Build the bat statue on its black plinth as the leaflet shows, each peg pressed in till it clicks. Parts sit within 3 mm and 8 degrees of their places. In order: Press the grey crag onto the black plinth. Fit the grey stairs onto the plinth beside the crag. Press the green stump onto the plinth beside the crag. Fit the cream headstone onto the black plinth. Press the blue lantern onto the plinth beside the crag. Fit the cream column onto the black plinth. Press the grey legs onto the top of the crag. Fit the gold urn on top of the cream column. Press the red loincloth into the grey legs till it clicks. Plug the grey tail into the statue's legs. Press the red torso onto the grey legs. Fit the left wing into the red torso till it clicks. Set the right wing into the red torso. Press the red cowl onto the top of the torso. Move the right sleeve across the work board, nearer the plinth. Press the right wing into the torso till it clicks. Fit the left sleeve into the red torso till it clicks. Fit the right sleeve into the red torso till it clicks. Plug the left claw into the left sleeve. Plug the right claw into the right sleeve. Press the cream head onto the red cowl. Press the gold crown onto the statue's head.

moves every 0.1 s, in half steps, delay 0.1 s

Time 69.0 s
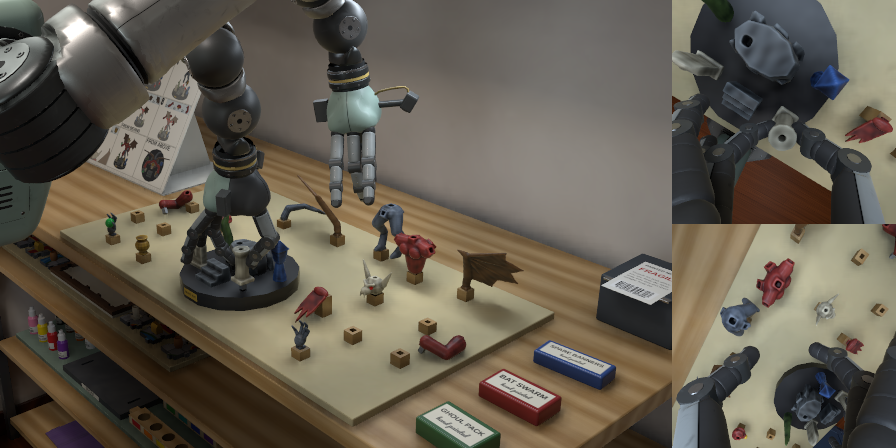C523 R513615568517598498480501402049t500466645i523602630m500533647r477603629e493516500 L468637548501598519594505467012t500515644i523422645m500485646r477422645e425527580

L498504500
hold
L496500500
hold
Lt500471484m500546466
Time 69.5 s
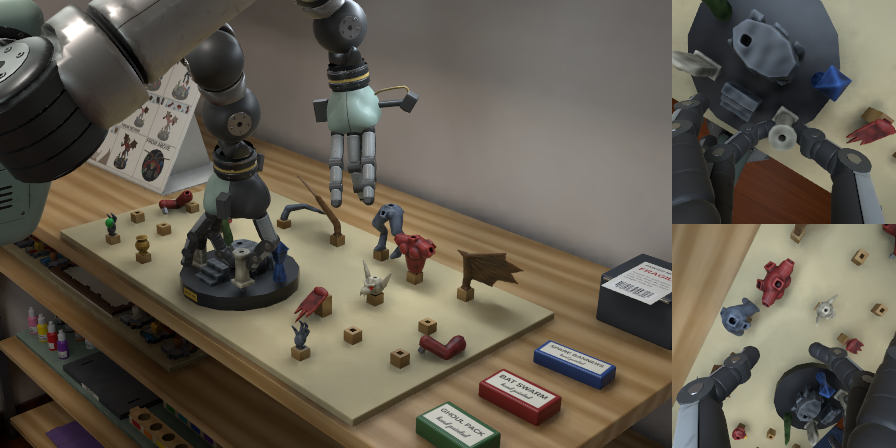C523 R513615568517598498480501402049t500466645i523602630m500533647r477603629e493516500 L468638548501598519594505467012t500515644i523422645m500485646r477422645e425527580

hold
L498500498
L498506498
L498512500
L496514500
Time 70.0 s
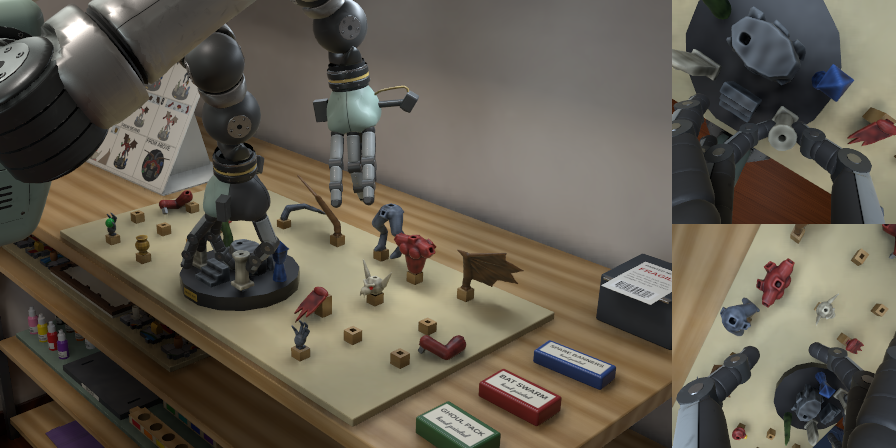C523 R513615568517598498480501402049t500466645i523602630m500533647r477603629e493516500 L468639548501598519594505468012t500515644i523422645m500486646r477422645e426528580

L496514500
L494514501
L494520501
hold
